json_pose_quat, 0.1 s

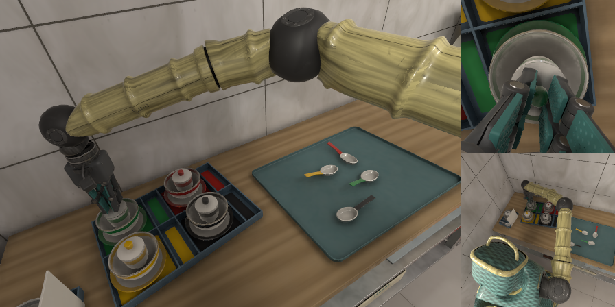R 863 192 116, 1 0 -100, 51 86 0, 15. Base. Camera 299 162 559, 68 -43 -59, -60 -79 -11
{"arm": {"position": [0.863, 0.192, 0.116], "rotation": [0.004, 0.264, 0.964, 0.001], "gripper": 0.015}, "base": [0.000, 0.000, 0.000]}

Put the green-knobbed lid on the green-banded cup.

{"arm": {"position": [0.863, 0.192, 0.123], "gripper": 0.000}}
